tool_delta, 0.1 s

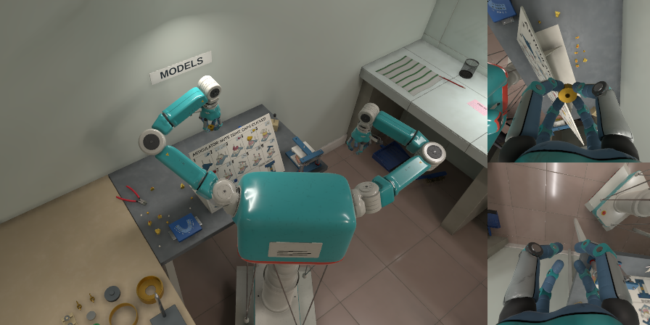R 534 1316 1196, 0 100 -1, -100 0 3, 29, tips 0 -21 123, 21 0 123, 0 21 123, -20 0 123. L -119 1147 1158, -3 100 6, -90 -5 44, 22, tips 0 17 122, 19 0 123, 0 -19 122, -17 0 123. Base. Camera 1474, 1 77 64, 100 -2 0

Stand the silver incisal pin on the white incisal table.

R483504499500500500499t500500500i500500500m500500500r500500500 L483452494501499509485t500490496i483500492m500514494r517500492 B500500500
